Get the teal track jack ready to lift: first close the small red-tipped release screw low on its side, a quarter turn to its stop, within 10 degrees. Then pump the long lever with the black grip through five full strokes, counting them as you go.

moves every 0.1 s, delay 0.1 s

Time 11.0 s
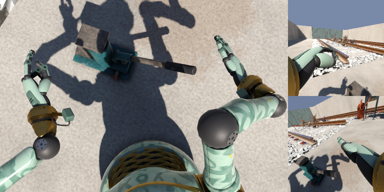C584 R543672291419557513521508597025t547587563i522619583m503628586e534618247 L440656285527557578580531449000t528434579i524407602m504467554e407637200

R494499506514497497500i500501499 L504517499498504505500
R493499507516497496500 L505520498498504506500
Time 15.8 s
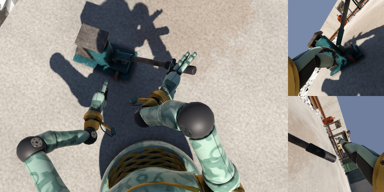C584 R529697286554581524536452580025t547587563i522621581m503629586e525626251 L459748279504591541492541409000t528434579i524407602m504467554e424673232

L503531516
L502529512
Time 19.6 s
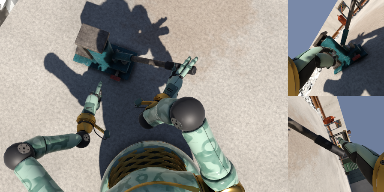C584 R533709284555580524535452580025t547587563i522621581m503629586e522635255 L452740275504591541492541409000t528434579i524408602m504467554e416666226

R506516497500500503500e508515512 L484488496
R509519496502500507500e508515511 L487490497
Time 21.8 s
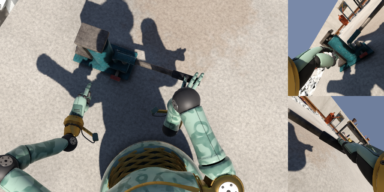C584 R540739282524590536550457575023t546587564i520618585m502627588e527663264 L446735274504591541492541409000t528434579i524408602m504467554e411661220

R491455502493501484500t501501498i500498502
R488455504493501484500i501501499m498491508e498461490
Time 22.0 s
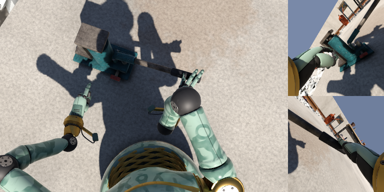C584 R539729282535588532545455577022t546587564i520617586m502625590e525653263 L445735274504591541492541409000t528434579i524408602m504467554e411661220

R485457505494501484500t499501499i501500500m499492507
R486464504495501486500i502504496
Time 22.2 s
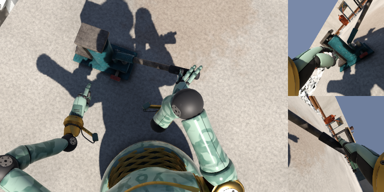C584 R537719283546585527540453579020t546587563i521617586m501623592e525644261 L445735274504591541492541409000t528434579i524408602m504467554e411661220

R488474503496500490500t499500500m500495504
R497493500499500497500i501503496m500497502
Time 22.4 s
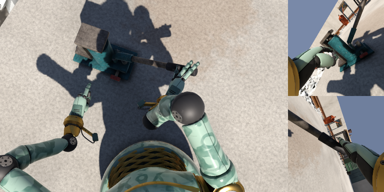C584 R534712284554581524535452580020t546588563i522618584m502622593e524638258 L445735274504591541492541409000t528434579i524408602m504467554e411661220

R506513497502500505500t501500500m500499501
R513530495504500511500m500499501
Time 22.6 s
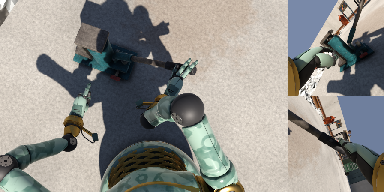C584 R534711284554580525535452580021t545588563i522620582m503623591e523637257 L445735274504591541492541409000t528434579i524408602m504467554e411661220

R517543493504501516500m500499502
R517550492504501519500m500498503
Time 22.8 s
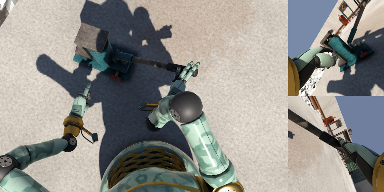C584 R536718283547584528538452579024t546587562i522620581m503628587e523640259 L445734273504591541492541409000t528434579i524408602m504467554e411661220

R514552493505501519500
R510553495505501519500
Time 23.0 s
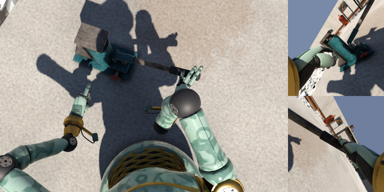C584 R539728282536588532544454577026t547587562i522620581m505633581e524648262 L445735274504591541492541409000t528434579i524408602m504467554e411661220

R507553495504501519500i500499501m498492509
R505547496503501517500m498491510
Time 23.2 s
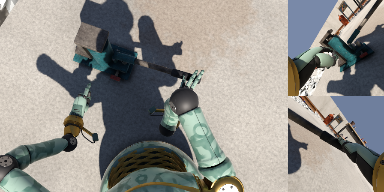C584 R540739282525589537550455574027t547587562i522621581m505633580e525658263 L446735274504591541492541409000t528434579i524408602m504467554e412661221

R502539498501500514500m497490511
R501527498500500510500i500499502m496491510
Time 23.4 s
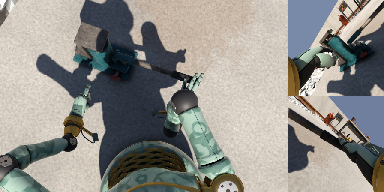C584 R541747281516590540554458573027t547588562i523621580m506632581e527667264 L445735274504591541492541409000t528434579i524408602m504467554e412661221

R500515498499501506500i499499502m495492509
R501499499496501501500i499499502
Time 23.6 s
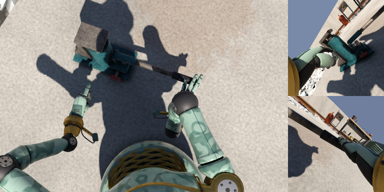C584 R540750281512590542556459572027t547588562i524622579m506632581e528672263 L445735274504591541492541409000t528434579i524408602m504467554e412661221

R501484499494501495500i498497504m494491510
R499468500494501490500
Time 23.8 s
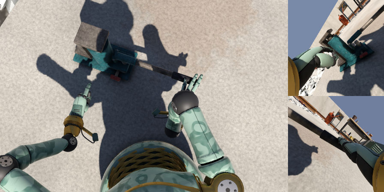C584 R541748281514591540555459573026t547588562i523622579m505630583e528671264 L445735274504591541492541409000t528434579i524408602m504467554e412661221

R496458501493501486500t499499501m495492509
R494455502493501485500t500500501i499498503
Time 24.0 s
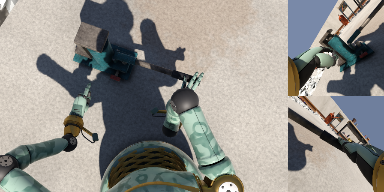C584 R540740282524590536550457575025t547587562i522621580m504629585e526663264 L445735274504591541492541409000t528434579i524408602m504467554e411661220

R491455503493501485500i500498503m496492509
R488455504493501484500i500499501e498461490
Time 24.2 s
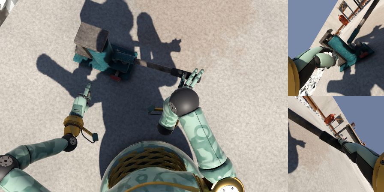C584 R538727282537588531544454577024t547587563i522620582m503627588e524648261 L445735274504591541492541409000t528434579i524408602m504467554e411661220

R486457505494501484500m497494506
R486464505495501486500m498493506
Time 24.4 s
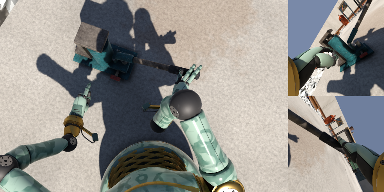C584 R536717284548583527538452579022t547587563i522619584m502625590e523641259 L445735274504591541492541409000t528434579i524408602m504467554e411661220

R488474503496501490500m499494505
R497492500498500497500i501501498m499496504
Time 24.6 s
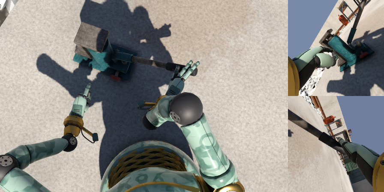C584 R534712284554581524535452580021t547587563i522618585m501623592e523638258 L445735274504591541492541409000t528434579i524408602m504467554e411661220

R507512497501500505500m500498502
R513530495504500512500i501502497m500499501
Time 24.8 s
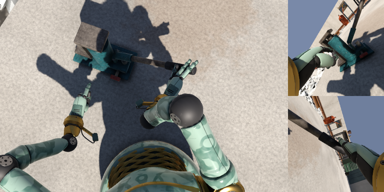C584 R534712284553581525535452580022t547587563i522618584m502625590e523637257 L445734274504591541492541409000t528434579i524408602m504467554e411661220

R517544493505501516500i500502497m500498502
R517550492505501518500i500502497m500499502
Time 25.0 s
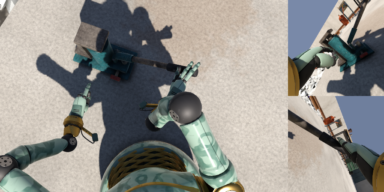C584 R537721283544585529540452578024t547587563i523620583m502627588e523644260 L445734273504591541492541409000t528434579i524408602m504467554e411661220

R514552493504501519500i500501497m500499501
R510553494504501519500i500501498m500498502
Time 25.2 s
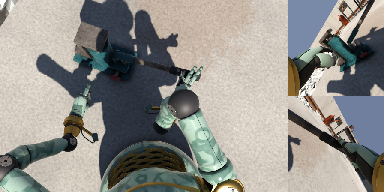C584 R539728282536587533544453576026t547587563i523621581m503629585e523648261 L445735274504591541492541409000t528434579i524408602m504467554e412661221

R507553495504501519500i500500498m500498502
R505547496503501517500i499499499m499496505
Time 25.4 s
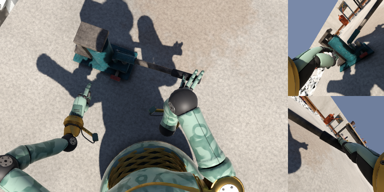C584 R540741282522590538552456574028t547587563i524623578m504631583e525663263 L446735274504591541492541409000t528434579i524408602m504467554e412661221

R503539498502501514500i498498500m499495506
R501528498500500510500m498494507
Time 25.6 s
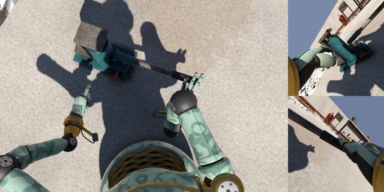C584 R540747281516590540554458573028t547587563i525624578m505632581e526667263 L445735274504591541492541409000t528434579i524408602m504467554e412661221

R501518498499500507500i497498500m497492509
R500511499t499500501i498496502m496493509
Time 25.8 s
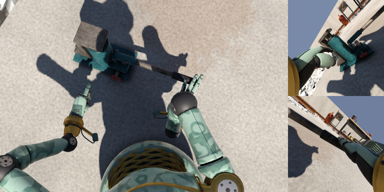C584 R540750281512590542556459572028t547588561i523622578m507634579e527672263 L445735274504591541492541409000t528434579i524408602m504467554e412661221

Ri498498502m495491511
Ri499498503m495490512
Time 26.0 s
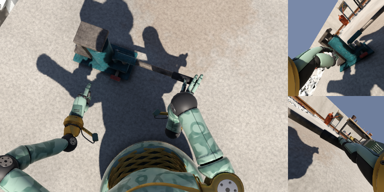C584 R540751281511590543556459572027t548588561i522620578m507634578e527673263 L445735274504591541492541409000t528434579i524408602m504467554e412661221

Rm494489513
R501506499496501503500t499499503i499498503m493489514
R501496499495501499500i499498504m493488514
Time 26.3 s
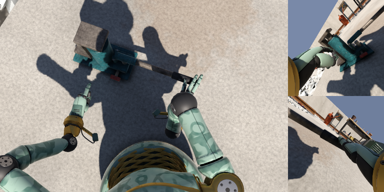C584 R540751281511590543556459572027t548588561i522621578m507633579e527673263 L445735274504591541492541409000t528434579i524408602m504467554e412661221

R500482499494501494500t500498503i499498504m493488514
R499467500493501490500t498499502m493488513
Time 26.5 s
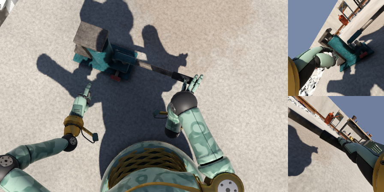C584 R541746281517590539554458573025t547587563i522620581m504630584e526668263 L445735274504591541492541409000t528434579i524408602m504467554e412661221

R497458501493501487500t500499501i501500500m494488512
R494456502493501485500t499500500i501500500
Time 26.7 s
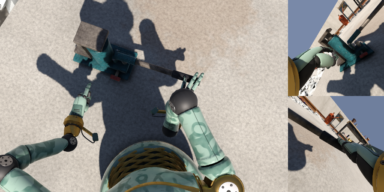C584 R540737282526590535549456575025t546586564i521619582m503627587e524658263 L445735274504591541492541409000t528434579i524408602m504467554e412661221

R491455503493501484500t500501499i501501499
R488455504493501484500t500501498m497491508
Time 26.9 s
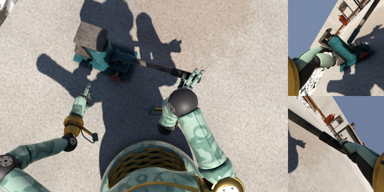C584 R539729282535588532545454577024t546586564i522620582m501625589e523653262 L445735274504591541492541409000t528434579i524408602m504467554e411661221

R486457505493501485500m498492507e500465488
R486464505495501487500m499493506
